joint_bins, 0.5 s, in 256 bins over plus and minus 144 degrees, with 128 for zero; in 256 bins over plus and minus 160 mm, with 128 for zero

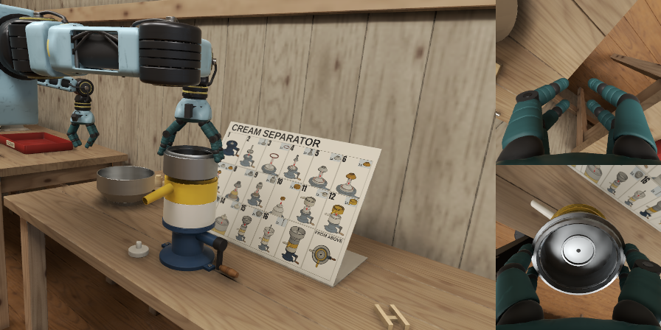R joints 95 81 -93 125 92 -91 104, 381 -311 283, 0 0 -100, 49 -87 0, 112, tips 19 -68 129, 19 70 129, -19 69 129, -19 -70 128. L joints 68 62 -78 72 -97 80 140, 515 445 164, 0 0 -100, -65 76 0, 26, tips 19 21 131, 19 -21 131, -19 -21 131, -19 21 131. Torso joints 744. Base. Camera -246 -964 473, 78 59 -22, 62 -78 9

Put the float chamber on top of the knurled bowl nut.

130 126 123 127 127 130 128 245 128 128 128 128 128 128 128 127 128 128 127 128 128 128 128 128 128 128 128 58 128 128 128 128 128 128 128 128 128 128 128 128 128 128 128 128
